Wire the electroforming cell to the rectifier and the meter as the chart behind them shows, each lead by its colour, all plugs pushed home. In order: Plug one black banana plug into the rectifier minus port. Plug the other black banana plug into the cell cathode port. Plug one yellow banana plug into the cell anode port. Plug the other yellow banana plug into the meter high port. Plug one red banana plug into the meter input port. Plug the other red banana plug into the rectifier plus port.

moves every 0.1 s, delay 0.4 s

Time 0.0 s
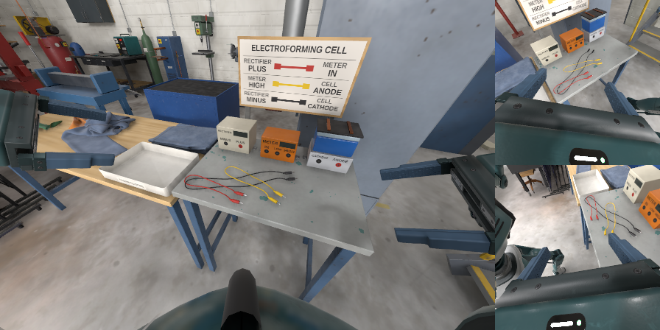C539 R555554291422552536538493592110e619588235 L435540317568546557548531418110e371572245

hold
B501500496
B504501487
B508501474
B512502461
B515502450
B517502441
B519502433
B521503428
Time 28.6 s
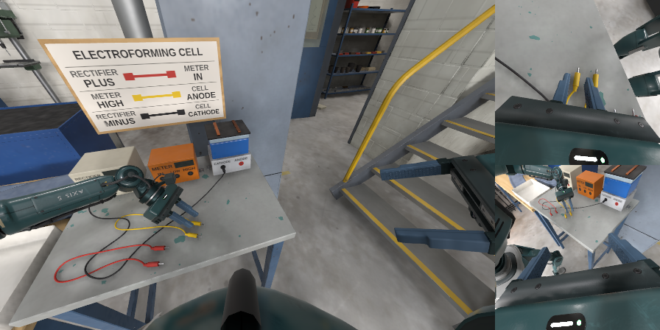C539 R555554291422552536538493592110e619588234 L457619322569571487482500402028e377561271

hold
L500501500
L500501500500500500472
hold
hold
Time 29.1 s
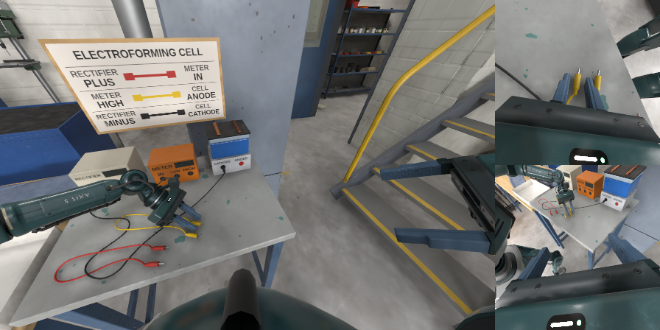C539 R555554291422552536538493592110e619588235 L459622322569571487482500402028e377563271

hold
hold
hold
hold
hold
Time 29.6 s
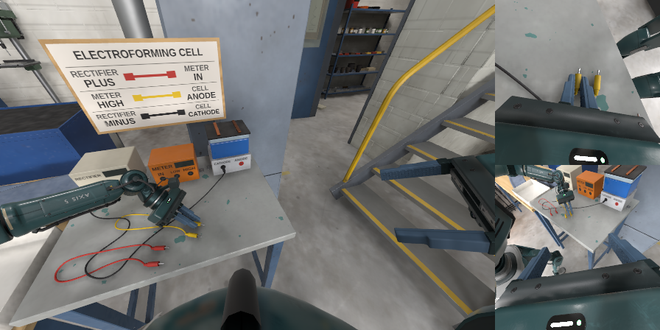C539 R555554291422552536538493592110e619588235 L458622322569571487482499402011e377563271

L501489502500498500500
L503478504500496500500
L508475510500491499500
L512479515499485498500
L514483518499482498500
L514485518499481498500
L515485518499481498500
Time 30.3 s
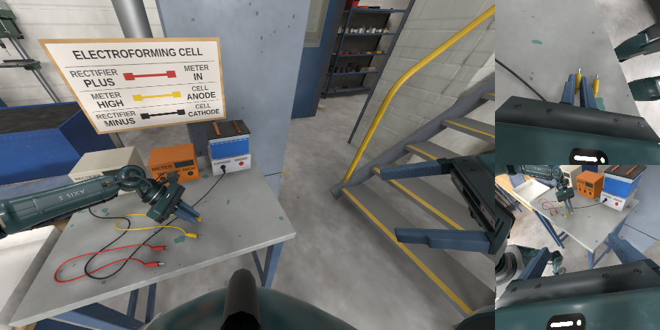C539 R555554291422552536538493592110e619588235 L460615324570571492489499401010e376560271

L514486519499481498500
L513489518499480499500
L513493518499480499500
L512496517499481498500e506492511
L511499517499481498500e507493512
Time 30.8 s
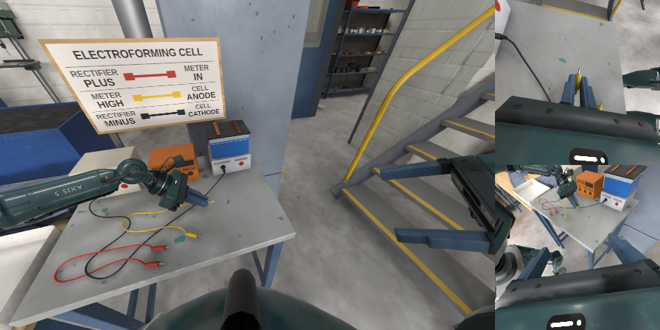C539 R555554291422552536538493592110e619588235 L467607333571569513521497402010e377558272

L511499517499481498500e509500512
L512500516498480498500
L511500516498480498500
L510500517499480499500
L510499517499480499500
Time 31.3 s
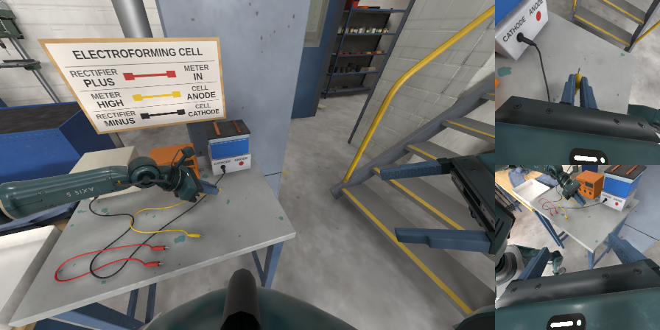C539 R555554291422552536538493592110e619588235 L474604342564568537554494416010e379554277

L510499517499480498500
L510500516499480498500
L510500516499481498500
L510500515499481498500e524509516
L510500515499481498500
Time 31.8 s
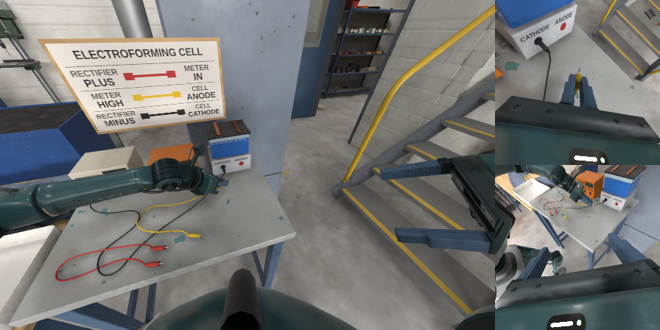C539 R555554291422552536538493592110e619588235 L480604352547567557582490444010e389562286

L510500515499480499500
L510501514498481499500
L510502514498481498500
L511504515499481498500
L513509517499481499500
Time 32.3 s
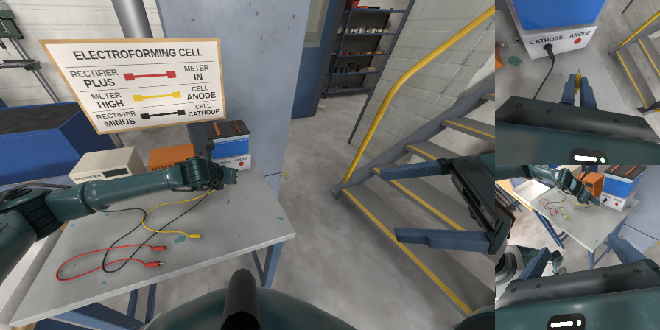C539 R555555291422552536538493592110e619588234 L485604360529567568595487473010e399567292

L514513518499481499500e541505512
L513514518499483499500e539499511
L511513518499486499500e534493510
L506511517499490499500e525488509
L502507515500494499500e515489506
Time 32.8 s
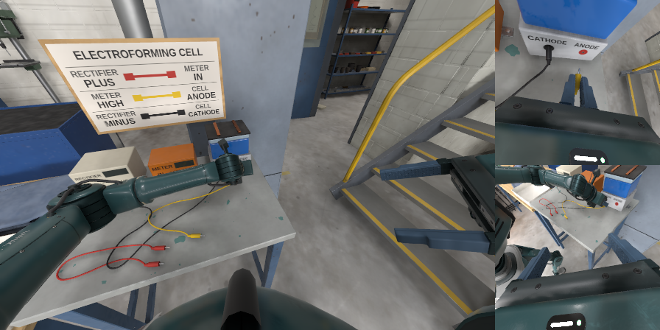C539 R555554291422552536538493592110e619588234 L492607369505569572598484509010e418571300

L500503509e506493503
hold
hold
hold
L498501505
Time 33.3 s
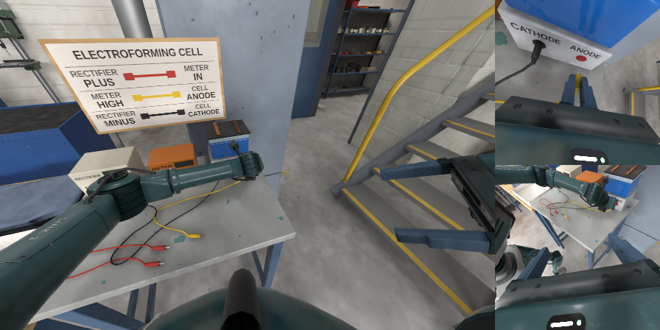C539 R555554291422552536538493592110e619588234 L495613378491570571594482529010e434567305

L497501510499499501500e504494502
L498500509e504490503
L499499506500500500500e503492503
Le500496501
hold
hold
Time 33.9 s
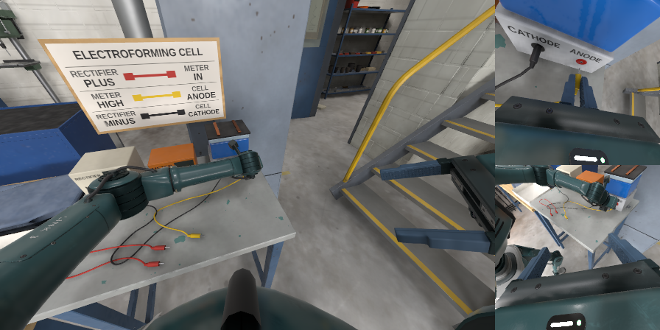C539 R555554291422552536538493592110e619588235 L495613380490570571594483530010e435566305

hold
L500501501
L499501503
L499501505
L499500505
L498500505
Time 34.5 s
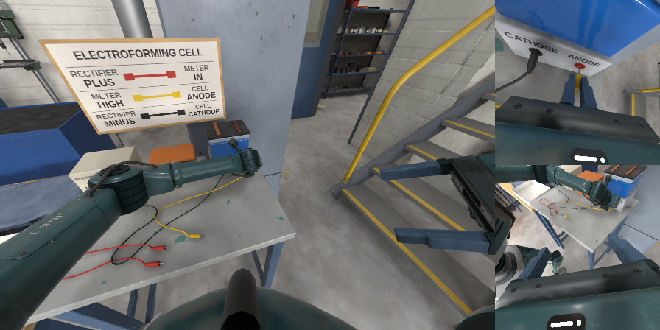C539 R555555291422552536538493592110e619588234 L494613382490570571594483530010e435564306

L497500506
L497500506
L497500507
L497499508
L496499508
